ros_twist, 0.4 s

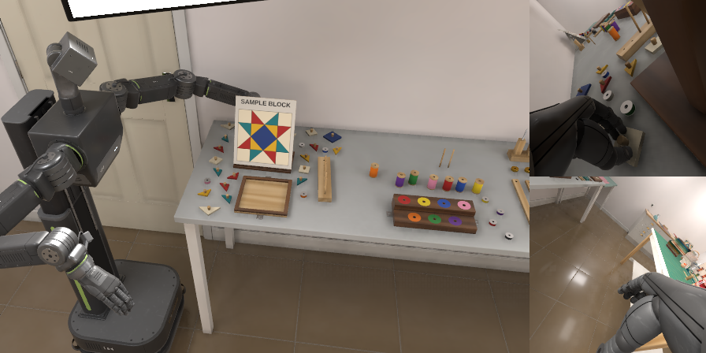R 356 -522 220, 0 0 -100, 98 -21 0, 81, tips 13 -10 103, 18 89 104, 3 90 105, -11 90 102, -24 88 86. L 627 485 20, 0 0 -100, -100 -1 0, 16, tips 13 -25 104, 20 -54 105, 5 -54 105, -9 -34 56, -18 -32 50. Base. Camera 845 -1132 1200, -12 75 -65, 99 15 -1

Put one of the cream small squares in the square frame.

right_twist: {linear: {x: 0.000, y: 0.000, z: 0.000}, angular: {x: 0.00, y: 0.00, z: 0.00}}
right_gripper: {position: 0.081}
right_thumb: {thumb_x: 0.000, thumb_y: 0.000, thumb_z: 0.000}
right_index: {index_x: 0.000, index_y: 0.000, index_z: 0.000}
right_middle: {middle_x: 0.000, middle_y: 0.000, middle_z: 0.000}
right_ring: {ring_x: 0.000, ring_y: 0.000, ring_z: 0.000}
right_little: {little_x: 0.000, little_y: 0.000, little_z: 0.000}
left_twist: {linear: {x: 0.000, y: -0.001, z: 0.000}, angular: {x: 0.00, y: 0.00, z: 0.00}}
left_gripper: {position: 0.000}
left_thumb: {thumb_x: 0.000, thumb_y: -0.013, thumb_z: 0.001}
left_index: {index_x: 0.000, index_y: 0.012, index_z: 0.003}
left_middle: {middle_x: 0.000, middle_y: 0.017, middle_z: 0.000}
left_ring: {ring_x: 0.000, ring_y: 0.000, ring_z: 0.000}
left_little: {little_x: 0.000, little_y: 0.000, little_z: 0.000}
cmd_vel: {linear: {x: 0.000, y: 0.000}, angular: {z: 0.000}}
